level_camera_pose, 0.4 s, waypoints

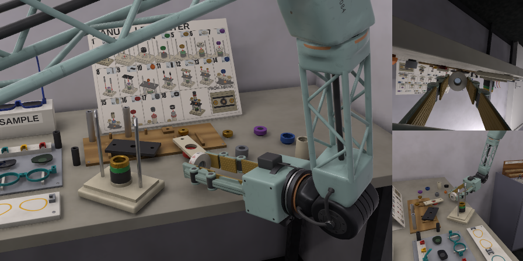R 10 498 884, -70 16 70, -71 2 -71, 56. Base. Camera 547, 0 42 91, 100 1 0
R503625471430516570429502429056 B500500500

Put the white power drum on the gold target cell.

R497613477439560552438506422050
